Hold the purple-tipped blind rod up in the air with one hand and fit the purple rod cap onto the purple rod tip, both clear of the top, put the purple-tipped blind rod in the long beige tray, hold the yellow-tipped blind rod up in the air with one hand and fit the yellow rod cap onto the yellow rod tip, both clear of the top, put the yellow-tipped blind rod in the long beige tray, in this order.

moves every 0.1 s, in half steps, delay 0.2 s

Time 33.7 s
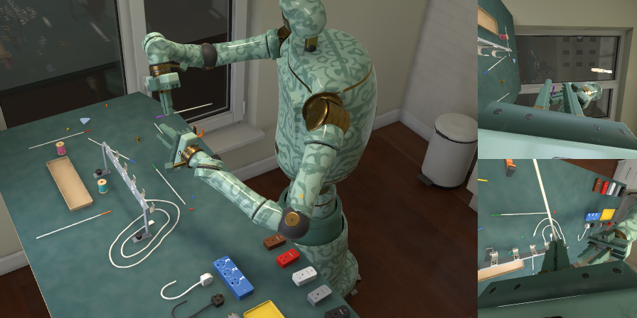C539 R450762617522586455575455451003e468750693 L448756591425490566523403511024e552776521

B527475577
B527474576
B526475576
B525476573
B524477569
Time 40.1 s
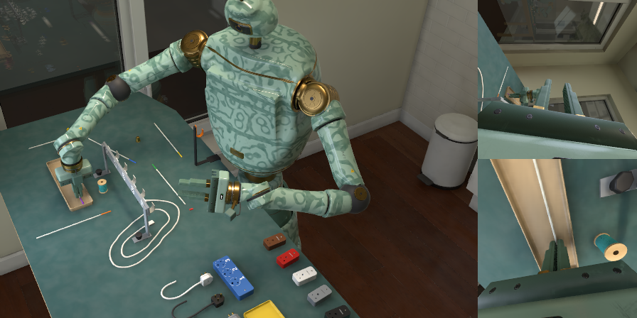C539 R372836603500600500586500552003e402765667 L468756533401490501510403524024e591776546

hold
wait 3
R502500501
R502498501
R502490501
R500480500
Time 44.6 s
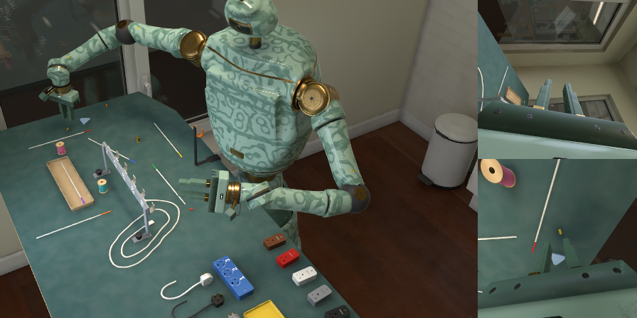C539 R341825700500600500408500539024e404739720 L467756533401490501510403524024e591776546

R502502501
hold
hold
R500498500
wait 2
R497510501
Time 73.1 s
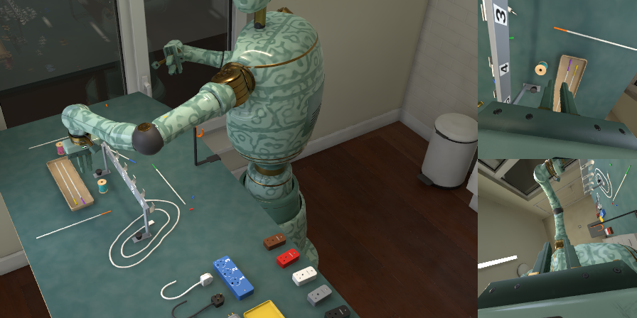C539 R442774715500479402525594479024e513792767 L385803604499600500415498448013e445741564

L510488502
hold
hold
hold
hold
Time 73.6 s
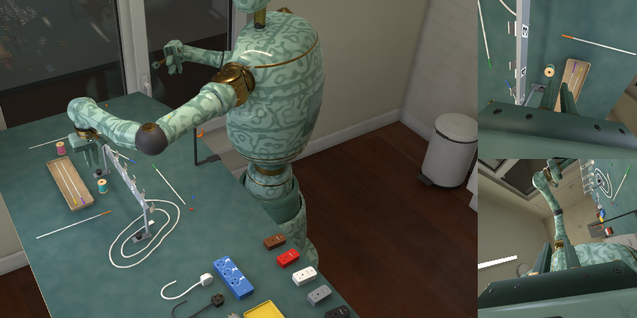C539 R442774715500479402525594479024e513792767 L388800604500600500415500448013e446739562

L502500501
hold
hold
hold
hold
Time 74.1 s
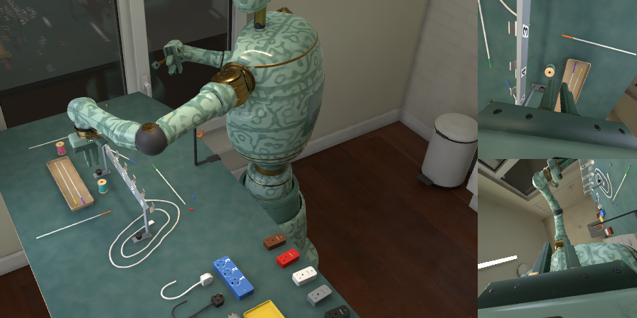C539 R442774715500479402525594479024e514792767 L388800604500600500415500448013e446739562

hold
hold
hold
hold
hold
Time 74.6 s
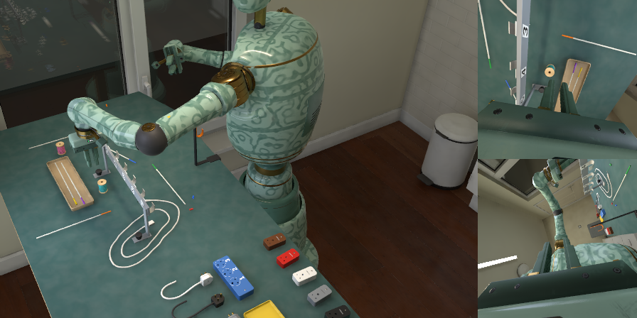C539 R442774715500479402525594479024e514792767 L388800604500600500415500448013e446739562

done
